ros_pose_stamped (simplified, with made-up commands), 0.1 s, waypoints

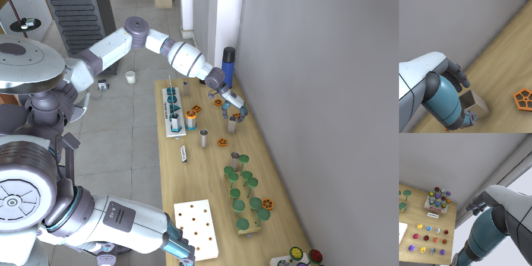R 407 -499 1446, 0 0 -100, 96 -27 0, 119, tips 21 -14 152, 30 130 154, 6 130 155. L 815 338 944, 0 0 -100, -93 37 0, 55, tips 22 -20 153, 33 -95 155, 9 -96 154. Base. Camera 473 -688 1931, 10 68 -72, 99 -15 0
right_pose: {position: {x: 0.4069, y: -0.4995, z: 1.4464}, orientation: {x: -0.796, y: -0.605, z: 0.002, w: 0.000}}
right_gripper: {position: 0.1190}
right_thumb: {thumb_x: 0.0213, thumb_y: -0.0136, thumb_z: 0.1519}
right_index: {index_x: 0.0299, index_y: 0.1296, index_z: 0.1536}
right_middle: {middle_x: 0.0058, middle_y: 0.1303, middle_z: 0.1545}
left_pose: {position: {x: 0.8151, y: 0.3378, z: 0.9445}, orientation: {x: -0.560, y: 0.828, z: 0.000, w: 0.000}}
left_gripper: {position: 0.0552}
left_thumb: {thumb_x: 0.0216, thumb_y: -0.0201, thumb_z: 0.1529}
left_index: {index_x: 0.0335, index_y: -0.0955, index_z: 0.1546}
left_middle: {middle_x: 0.0092, middle_y: -0.0960, middle_z: 0.1545}
base: {forward: 0.0000, left: 0.0000, turn_left: 0.000}

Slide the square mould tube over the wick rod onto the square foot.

right_pose: {position: {x: 0.4063, y: -0.4994, z: 1.4470}, orientation: {x: -0.796, y: -0.605, z: 0.002, w: 0.000}}
right_thumb: {thumb_x: 0.0212, thumb_y: -0.0135, thumb_z: 0.1519}
right_index: {index_x: 0.0300, index_y: 0.1295, index_z: 0.1536}
left_pose: {position: {x: 0.8150, y: 0.3382, z: 0.9380}, orientation: {x: -0.560, y: 0.829, z: -0.001, w: 0.001}}
left_gripper: {position: 0.0557}
left_thumb: {thumb_x: 0.0217, thumb_y: -0.0199, thumb_z: 0.1529}
left_index: {index_x: 0.0334, index_y: -0.0961, index_z: 0.1545}
left_middle: {middle_x: 0.0087, middle_y: -0.0957, middle_z: 0.1545}
base: {forward: 0.0002, left: -0.0003, turn_left: 0.000}
